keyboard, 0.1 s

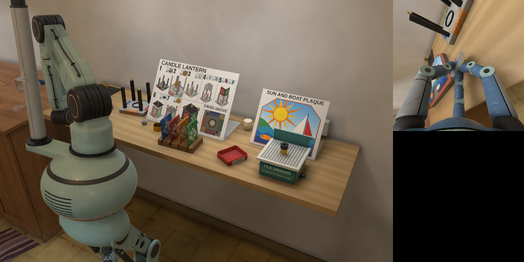R -464 802 1512, 37 45 81, -21 89 -39, 5, tips 0 -14 147, 8 5 144, -6 5 145. Base. Camera 848, -1 51 86, 100 2 0

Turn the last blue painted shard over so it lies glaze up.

> d1 f2 w1 x5
